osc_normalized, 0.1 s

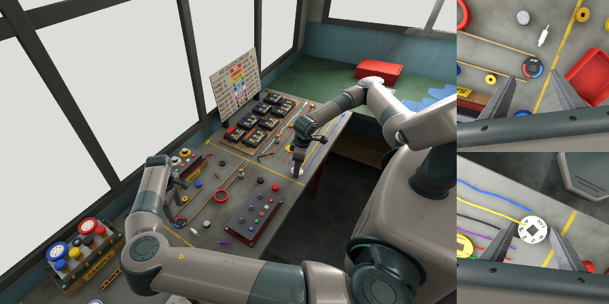R 431 -315 14, 1 -1 -100, -25 97 -1, 68. L 707 193 80, 0 0 -100, -44 90 0, 68. Camera 166 483 907, 47 -56 -69, -81 -59 -7

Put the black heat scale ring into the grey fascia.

[0.000, 0.000, 0.000, 0.000, 0.000, 0.000, -0.06, 0.005, 0.001, -0.075, 0.000, 0.001, -0.021, -0.06]
